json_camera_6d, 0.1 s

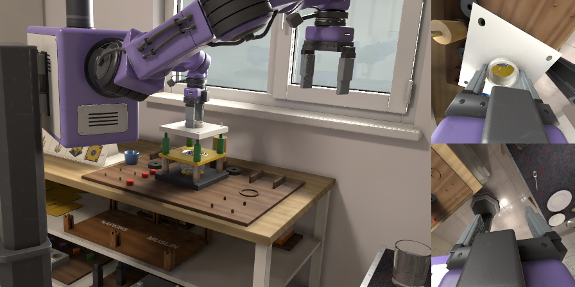R 232 -124 934, -4 97 24, 54 23 -81, 94. L -73 -72 1506, -6 97 24, -34 21 -92, 67. Base. Camera 515, 4 -97 -24
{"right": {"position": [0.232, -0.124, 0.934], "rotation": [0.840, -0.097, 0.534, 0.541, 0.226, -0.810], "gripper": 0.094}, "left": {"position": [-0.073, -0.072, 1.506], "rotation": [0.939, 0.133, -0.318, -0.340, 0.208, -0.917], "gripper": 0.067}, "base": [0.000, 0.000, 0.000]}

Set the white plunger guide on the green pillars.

{"right": {"position": [0.231, -0.124, 0.934], "rotation": [0.840, -0.097, 0.534, 0.541, 0.226, -0.810], "gripper": 0.094}, "left": {"position": [-0.074, -0.062, 1.508], "rotation": [0.939, 0.133, -0.319, -0.341, 0.209, -0.917], "gripper": 0.057}, "base": [0.000, 0.000, 0.000]}
